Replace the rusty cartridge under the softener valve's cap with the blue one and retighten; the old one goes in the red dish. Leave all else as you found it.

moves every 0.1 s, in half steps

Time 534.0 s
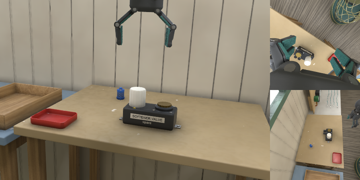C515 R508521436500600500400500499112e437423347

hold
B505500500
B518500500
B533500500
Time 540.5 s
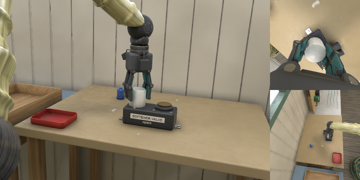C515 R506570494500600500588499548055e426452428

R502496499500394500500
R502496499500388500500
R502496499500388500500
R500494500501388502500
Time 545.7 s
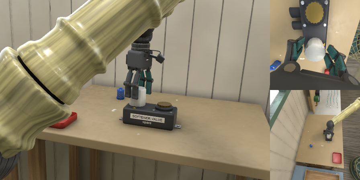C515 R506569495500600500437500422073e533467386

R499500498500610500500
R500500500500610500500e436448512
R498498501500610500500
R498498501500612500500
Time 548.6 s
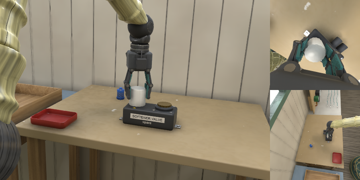C515 R506569495500600501598500520055e446442417

R502498499499432498500e556486472
R502498499500408500500
R502498499500396500500
R502496499500388500500e598490456
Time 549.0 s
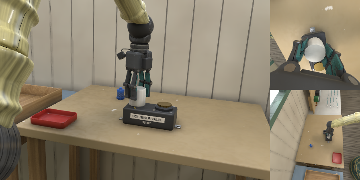C515 R506569495500600500562500578055e460439411

R502496499500388500500
R502496499501388502500
R503494501501386502500e608510457
R503494501501386502500
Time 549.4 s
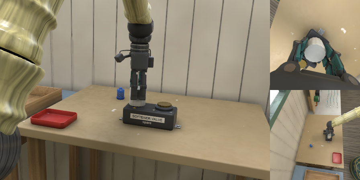C515 R506569495500600500483500599055e480440402

R503494501501388502500e604522462
R503494501502388499500
R503494501502388499500e599534465
R502494499501388502500
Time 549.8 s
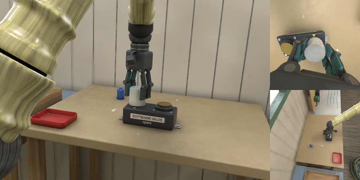C515 R506569495500600499416501554055e501445395

R502492499501388502500
R502492499501388502500e589548472
R502492499501388502500e589556474
R502492499501388502500e584558478
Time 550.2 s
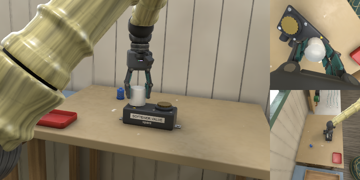C515 R506569495500600499403500474055e519455390

R502492499501388502500e576558480
R502492499501388502500e569558485
R502490499500388500500e563558487
R502490499500388500500e555558489
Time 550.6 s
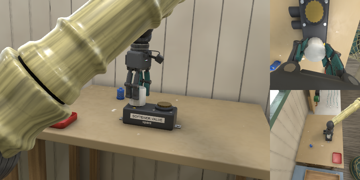C515 R506569495501600499454500411055e533467387

R502490499500388500500e549556491
R503490498500388500500e545552492
R503490498500388500500e540548495
R503490498500386500500e535546496
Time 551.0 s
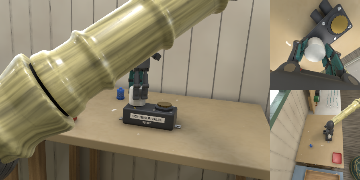C515 R506569495500600500535499406055e543479385

R502490499500388500500e531544496
R502488496502392499500e528542496
R502488496502394499500e528544496
R501490497500392500500e542578501
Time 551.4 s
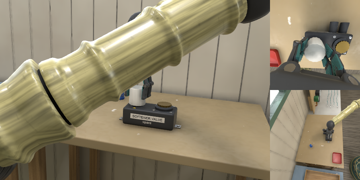C515 R506569495501600500592499460055e549488385

R502488496500394500500e544590502
R502488496500402500500e529560500
R502488496500414500500e515530497
R502488496500446500500
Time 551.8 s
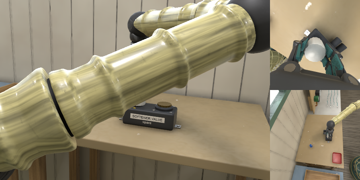C515 R506569495500600501597500526055e555502386

R503488498500478500500
hold
hold
R503488498500502500518
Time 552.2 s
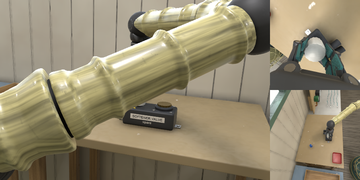C515 R506569495500600501595500531055e556502385

hold
hold
R499498498
R497502499499502498500
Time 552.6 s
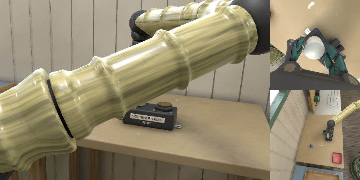C515 R507567495500600501596500530073e556502385

R496500501499526498500
R496498501500558500500
R499498498500584500500
R501500497500598500500e493484497
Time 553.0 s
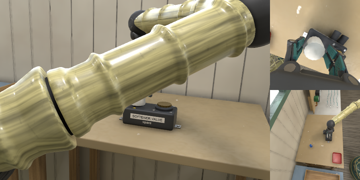C515 R506568495501600500599499483073e554499385

R499500498500604500500
R497500499500606500500
R497498499500606500500e488474501
R497498499500606500500
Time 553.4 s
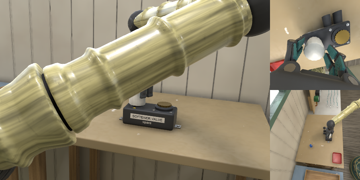C515 R506568495501600500558500418073e552494385

R500500500500604500500
R500498500500606500500e484472498
R497496499500606500500
R499500498500608500500e481468501
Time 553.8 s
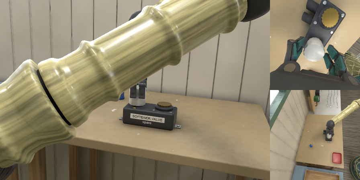C515 R506568494500600499482500402073e549488385

R498498501500606500500
R498500501500608500500e474460501
R497498499500610500500
R497498499500612500500e467456501
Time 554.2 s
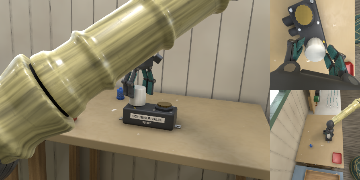C515 R506568495500600499416500446073e543479385

R497498499500610500500
R498500501500610500500e462452504
R498498501500612500500
R500500500500612500500e448446506
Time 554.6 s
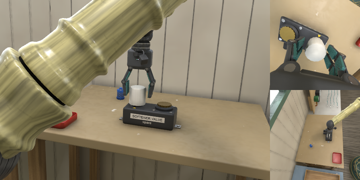C515 R506568495499600500403500526073e534468386

R497498499500610500500
R497498499500610500500e439446510
R498498501500612500500
R500500500500610500500e429448516
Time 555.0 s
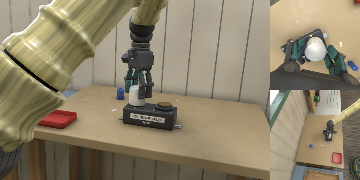C515 R506568495499600500454500589073e520456389

R500500500500610500500
R497500499500610500500e418452521
R497498499500610500500
R498498501500610500500e410462527
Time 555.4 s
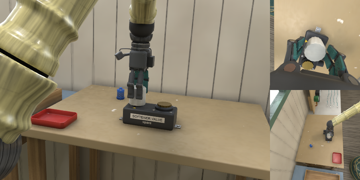C515 R506569495499600500534500594073e503446394

R500500500500610500500
R500500500500612500500e406472532
R498500501500604500500
R497500499500592500500e421486529
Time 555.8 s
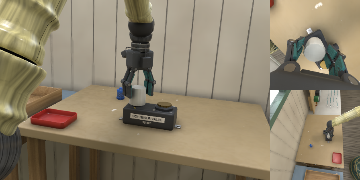C515 R506569495500600500591500541073e483440401

R499500498500570500460
R500500500500536500460
R500500500501510497460
R500500500501500497490
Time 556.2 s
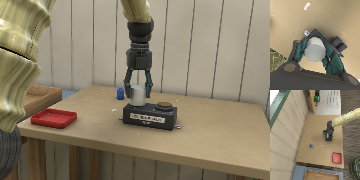C515 R506569495500600501598500517056e474439404

R500500500500498500490
R500500500500498500490
hold
hold
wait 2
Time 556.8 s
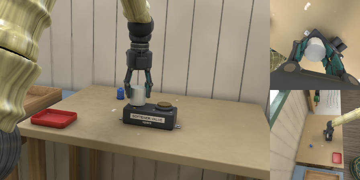C515 R506569495500600500598500518056e474439404

R500500500500468500500e502500499
R500498500500432500500
R500498500500410500500
R502498499500396500500e589514467
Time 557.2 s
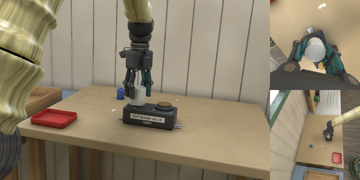C515 R506569495500600500576500565056e480439401

R502498499500390500500e601522464
R502496499500390500500
R502496499501390502500e601536464
R500496500501390502500
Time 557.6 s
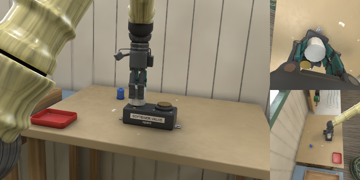C515 R506569495500600500503500600055e500445394

R500496500501388502500e598546470
R500496500501390502500
R502494499501390502500e588556477
R502494499500388500500
